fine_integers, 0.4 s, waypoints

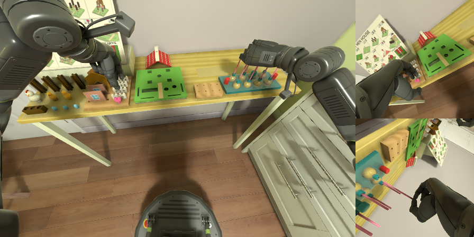R 665 -272 975, 95 -14 -26, 12 99 -8, 0, tips 18 39 107, 19 54 107, 6 45 65, -10 42 57, -22 41 52. L 478 196 984, 0 -1 -100, -98 -21 0, 32, tips 15 -23 124, 24 -70 125, 7 -70 125, -10 -40 66, -21 -39 59. Base. Camera 165 1 1238, 57 2 -82, 2 -100 0
66469,-27160,97455,544,18376,-1651,0,1850,3861,10651,1909,5358,10731,647,4478,6460,-1028,4209,5721,-2167,4087,5220,47847,19568,98409,24427,-19724,92,3155,1495,-2344,12421,2388,-7002,12539,659,-6997,12536,-1018,-4018,6578,-2115,-3921,5939,0,0,0

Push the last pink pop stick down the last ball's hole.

66291,-27095,97319,545,18380,-1648,0,1846,4183,10540,1982,4985,10488,644,4487,6463,-1039,4230,5690,-2100,4006,5287,47861,19567,98398,24429,-19725,115,3170,1482,-2353,12420,2388,-7050,12539,654,-7022,12539,-1030,-4085,6505,-2112,-3939,5925,7,-2,-2
